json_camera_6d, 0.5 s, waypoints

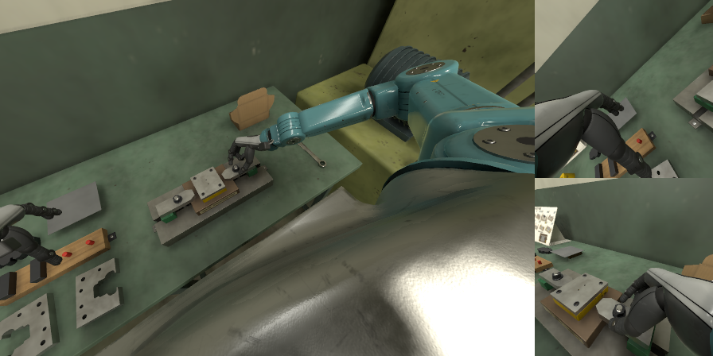R -103 -39 589, -43 78 46, -69 -61 38, 20, tips 15 22 124, 15 72 125, 7 43 74. L -458 122 381, 0 51 86, 55 72 -42, 96, tips 15 12 123, 21 -106 124, 4 -106 125. Base. Head -34 59. Camera 1441, 0 -51 -86
{"right": {"position": [-0.103, -0.039, 0.589], "rotation": [-0.576, 0.153, -0.803, -0.694, -0.610, 0.382], "gripper": 0.020, "thumb": [0.015, 0.022, 0.124], "index": [0.015, 0.072, 0.125], "middle": [0.007, 0.043, 0.074]}, "left": {"position": [-0.458, 0.122, 0.381], "rotation": [0.832, -0.477, 0.283, 0.554, 0.716, -0.424], "gripper": 0.096, "thumb": [0.015, 0.012, 0.123], "index": [0.021, -0.106, 0.124], "middle": [0.004, -0.106, 0.125]}, "base": [0.000, 0.000, 0.000], "head": [-0.587, 1.036]}

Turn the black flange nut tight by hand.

{"right": {"position": [-0.106, -0.040, 0.590], "rotation": [-0.444, 0.133, -0.886, -0.792, -0.521, 0.319], "gripper": 0.021, "thumb": [0.014, 0.021, 0.125], "index": [0.016, 0.072, 0.125], "middle": [0.007, 0.043, 0.073]}, "left": {"position": [-0.458, 0.122, 0.381], "rotation": [0.832, -0.477, 0.283, 0.554, 0.716, -0.425], "gripper": 0.096, "thumb": [0.015, 0.012, 0.123], "index": [0.021, -0.106, 0.124], "middle": [0.004, -0.106, 0.125]}, "base": [0.000, 0.000, 0.000], "head": [-0.587, 1.035]}
